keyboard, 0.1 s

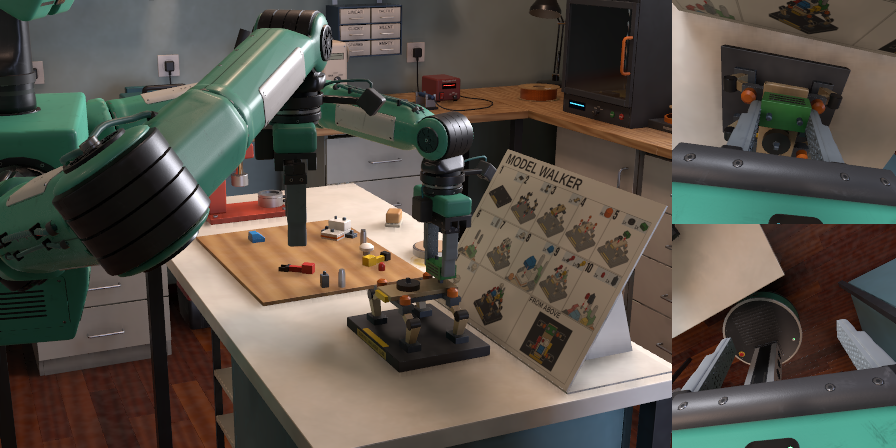R -51 315 1084, 0 100 0, 7 0 -100, 110. L 163 498 1458, -1 100 0, 38 0 -92, 47. Base. Camera 1425, 0 28 96, 100 1 0

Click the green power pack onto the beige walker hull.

L> f1 x10
